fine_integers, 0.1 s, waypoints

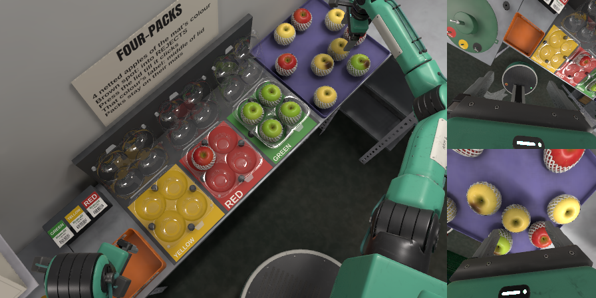R 317 -890 107, 6 -3 -100, 39 -92 5, 94. L 575 73 406, 0 0 -100, 0 -100 0, 110. Base. Camera 380 -12 1193, 13 -29 -95, -92 -40 0
31677,-89029,10728,30396,6155,857,9437,57522,7328,40650,-31401,-6,24,11000,0,0,0

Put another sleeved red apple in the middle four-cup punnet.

30270,-92339,10781,30653,6262,1132,9437,57516,7356,40645,-31407,-5,15,11000,13,35,-2
